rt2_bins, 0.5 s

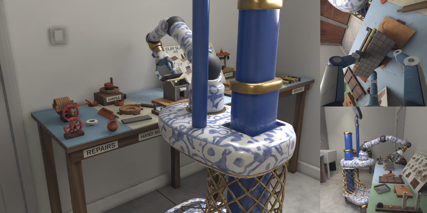R 498 -169 133, -65 0 -76, 76 1 -65, 66, tips 0 -35 147, 37 23 148, -38 23 148. Base. Camera -738 807 442, 77 -56 -29, -59 -80 -3

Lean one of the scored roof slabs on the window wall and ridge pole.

0 125 128 124 128 128 128 163 128 128 128 128 128 128 128 128 128 128 128 128
